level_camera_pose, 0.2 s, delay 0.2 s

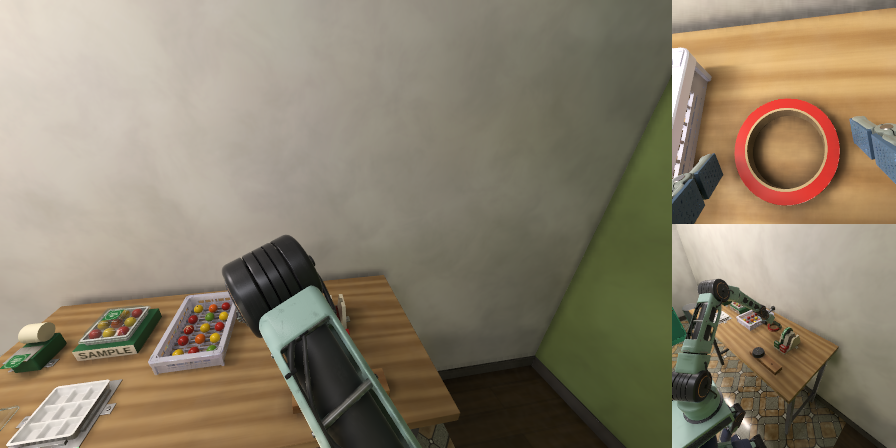R -243 627 640, -22 82 54, 93 0 37, 126. Base. Camera 1508, 0 41 91, 100 0 0
R439657410478582554593500537126 B500500500

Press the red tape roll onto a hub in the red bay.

R439660411478581554593500537126
